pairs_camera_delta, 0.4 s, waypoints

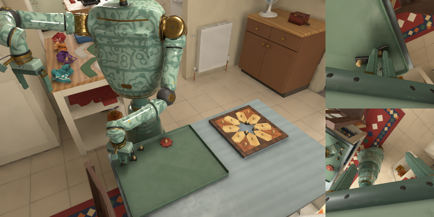R -515 -87 885, 4 78 63, -96 -13 23, 110. L -189 250 1036, 5 77 63, -96 -13 23, 11. Base. Camera 1670, -5 -77 -63

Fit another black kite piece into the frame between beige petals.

L: position x=+13 y=-29 z=-19 rotation rx=-0.2 ry=-0.5 rz=-0.3 grip=-11 | base forward=+0 left=+0 turn_left=+0.0
